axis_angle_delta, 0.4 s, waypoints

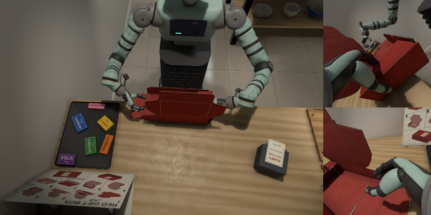R 498 -204 962, -19 82 -54, 98 12 -17, 31, tips 13 14 104, 18 57 105, 4 59 105. L 486 126 928, 0 -34 -94, 1 94 -34, 66, tips 13 0 105, 18 -77 106, 3 -79 105. Base. Camera 980 -50 1924, -43 -6 -90, -8 100 -3

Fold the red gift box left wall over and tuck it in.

right position: 4.9 1.7 -1.2; rotation: 0.86 -0.22 -0.46 15.5; gripper: 2.3; thumb: 0.0 0.9 -0.1; index: 0.0 -0.4 -0.1; middle: 0.0 -0.2 -0.1
left position: 0.1 0.2 -0.8; rotation: 0.93 0.34 0.17 1.3; gripper: 5.1; thumb: 0.0 0.0 0.0; index: 0.1 -0.1 0.0; middle: -0.1 1.5 0.0
base: 0.0 0.0 0.0
